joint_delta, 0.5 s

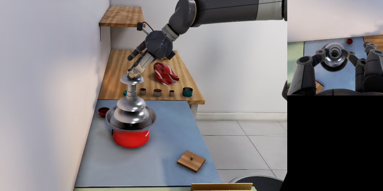R joints -53 55 -81 97 68 53 33, 792 1 304, 64 -9 -77, -13 -99 2, 33, tips 0 -30 176, 30 95 177, 0 27 178, -30 100 174. Torso joints 732. Base. Camera 783 826 628, -3 -89 -46, -100 2 4

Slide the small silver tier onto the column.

R511519544524572453464485t500508498i500500500m500488497r500495502 B500500500
